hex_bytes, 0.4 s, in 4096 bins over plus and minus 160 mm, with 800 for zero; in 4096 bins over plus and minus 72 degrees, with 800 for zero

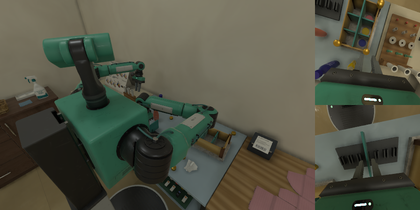R -116 661 728, -1 100 0, -72 0 69, 24. L -210 588 1113, -19 95 -24, -78 0 63, 24. Base. Camera 772, -3 56 83, 100 6 0

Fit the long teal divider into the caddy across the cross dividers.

7F67F49428027F4800C80800800800800800800C8C800800800
